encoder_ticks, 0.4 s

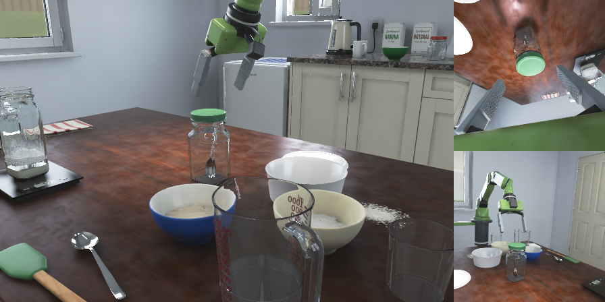R joints 7 56 50 -14 52 -14, 663 -79 220, 47 -6 -88, 12 99 0, 104. Camera 94 515 336, 65 -70 -30, -74 -68 -2
2126,2690,2621,1892,2643,1890,104

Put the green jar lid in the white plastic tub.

2124,2743,2566,1890,2646,1892,98
